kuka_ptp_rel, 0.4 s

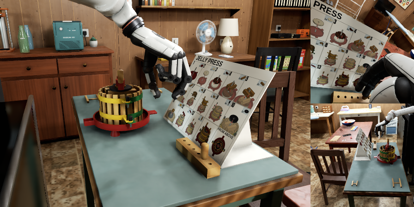R joints 27 26 80 -19 40 2, 726 -336 209, 4 -2 -100, 82 -57 5, 33, tips 21 39 177, 33 94 178, 9 93 178, -14 57 94, -31 55 85. Torso joints 400. Base. Camera 354 -974 414, 44 84 -31, 89 -46 0

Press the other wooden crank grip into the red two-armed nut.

PTP_REL {A1 4.84, A2 12.86, A3 -13.48, A4 4.82, A5 0.59, A6 -8.03}
